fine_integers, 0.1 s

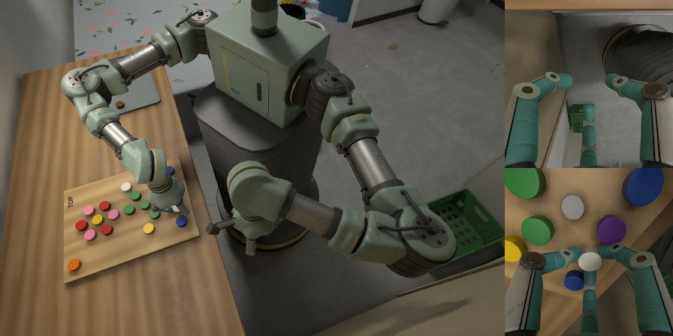R 436 4 812, 0 0 -100, -88 48 0, 26, tips 0 -20 145, 20 10 146, -18 12 146. L 366 258 913, 0 0 -100, 2 -100 0, 48, tips 0 32 146, 28 -16 147, -27 -16 147. Base. Camera 521 420 1574, -37 -37 -85, -66 75 -4
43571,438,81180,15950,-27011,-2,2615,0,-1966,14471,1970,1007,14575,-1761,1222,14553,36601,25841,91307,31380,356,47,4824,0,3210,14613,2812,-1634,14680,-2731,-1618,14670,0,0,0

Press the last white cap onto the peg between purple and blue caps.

43500,386,81335,15969,-26984,4,2908,0,-2113,14446,2052,1069,14543,-1841,1281,14512,36618,25832,91333,31379,354,55,4815,0,3272,14629,2813,-1602,14629,-2792,-1650,14619,-5,4,-2
